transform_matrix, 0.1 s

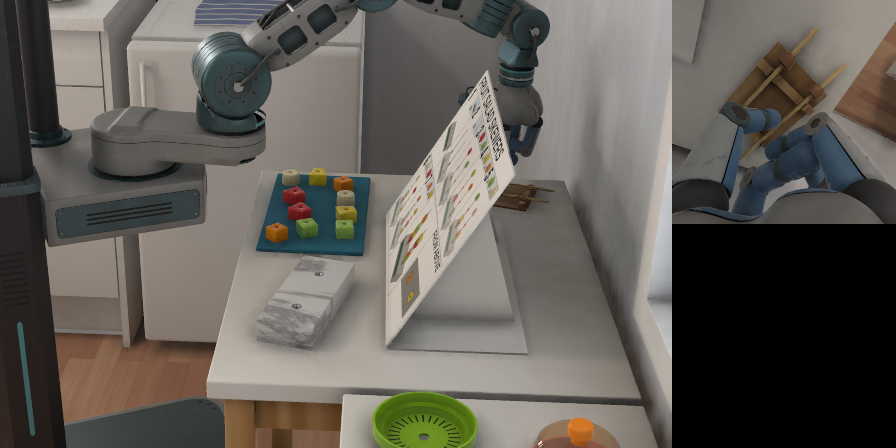R 687 -138 46, -3 2 -100, 69 73 0, 17, tips 0 -18 158, -14 0 132, 0 18 157, 23 0 98. Base. Camera -301 -1711 810, 35 83 -43, 92 -38 2
matrix: -0.726 0.688 -0.029 0.687 0.687 0.726 0.024 -0.138 0.037 -0.002 -0.999 0.046; gripper: 0.017; thumb: 0.000 -0.018 0.158; index: -0.014 0.000 0.132; middle: 0.000 0.018 0.157; ring: 0.023 0.000 0.098
base: 0.000 0.000 0.000

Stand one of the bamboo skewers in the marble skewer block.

matrix: -0.726 0.687 -0.029 0.687 0.687 0.726 0.024 -0.137 0.037 -0.003 -0.999 0.035; index: -0.017 0.000 0.129; middle: 0.000 0.018 0.158
